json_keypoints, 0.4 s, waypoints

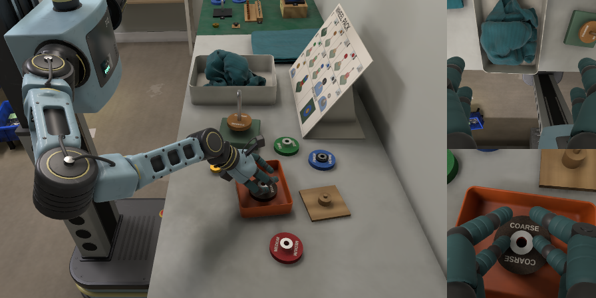R 539 -242 47, 68 20 -71, 28 -96 0, 16, tips 19 -16 131, 19 16 130, -19 20 132, -19 -20 132. L 479 232 397, 0 0 -100, 0 -100 0, 112, tips 19 66 131, 19 -66 131, -19 -66 131, -19 66 131. Base. Camera 456 -877 716, -3 75 -66, 100 1 -3
{"right": {"points": [457.4, -265.7, 132.1, 533.8, -224.9, 47.1, 543.7, -259.4, 47.0], "thumb": [18.6, -16.4, 130.7], "index": [18.6, 15.7, 130.3], "middle": [-18.6, 19.9, 131.6], "ring": [-18.6, -20.1, 131.7]}, "left": {"points": [479.0, 231.4, 517.0, 478.8, 165.7, 397.0, 478.7, 297.4, 397.1], "thumb": [18.6, 66.1, 131.0], "index": [18.6, -66.1, 131.1], "middle": [-18.6, -66.1, 131.1], "ring": [-18.6, 66.1, 131.0]}, "base": [0.0, 0.0, 0.000]}

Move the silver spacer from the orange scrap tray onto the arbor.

{"right": {"points": [453.6, -251.5, 167.3, 530.2, -210.8, 82.1, 540.1, -247.8, 82.0], "thumb": [18.6, -17.3, 131.1], "index": [18.6, 17.5, 131.1], "middle": [-18.6, 14.8, 130.6], "ring": [-18.6, -15.1, 130.8]}, "left": {"points": [479.0, 231.5, 517.0, 478.8, 165.7, 397.0, 478.7, 297.4, 397.1]}, "base": [-0.1, -0.1, 0.000]}
